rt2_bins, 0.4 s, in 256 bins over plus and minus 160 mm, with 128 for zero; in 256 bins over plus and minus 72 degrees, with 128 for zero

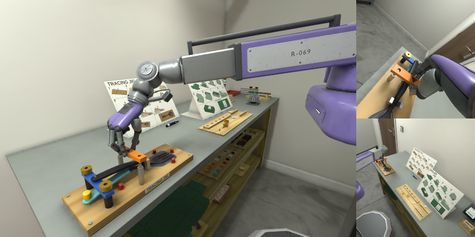R 612 340 116, 0 1 -100, 23 97 0, 18, tips 14 31 122, 24 64 123, 6 64 122, -8 29 64, -17 31 57. Base. Camera 282 664 358, 43 -84 -32, -89 -46 -1

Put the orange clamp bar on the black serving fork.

0 128 128 114 128 128 128 246 129 127 129 128 128 128 128 128 128 128 128 128 128 128 128 128 128 128
